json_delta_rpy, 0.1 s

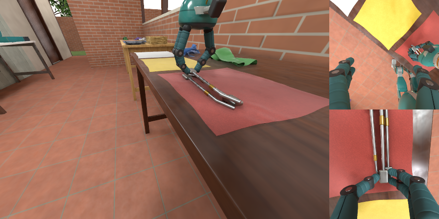R 476 170 32, 1 0 -100, -74 67 0, 18, tips 0 -19 145, 12 16 147, -12 16 147. L 462 340 227, 0 0 -100, 0 -100 0, 126, tips 0 75 145, 12 -74 147, -12 -74 147. Base. Head 34 34. Camera 166 50 108, 68 47 -56, 57 -82 0

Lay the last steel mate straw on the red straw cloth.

{"right": {"position": {"x": -0.1, "y": 0.1, "z": -0.7}, "grip": 0.03, "thumb": {"thumb_x": 0.0, "thumb_y": -4.4, "thumb_z": 1.4}, "index": {"index_x": 0.0, "index_y": 3.1, "index_z": 1.1}, "middle": {"middle_x": 0.0, "middle_y": 2.1, "middle_z": 0.7}}}
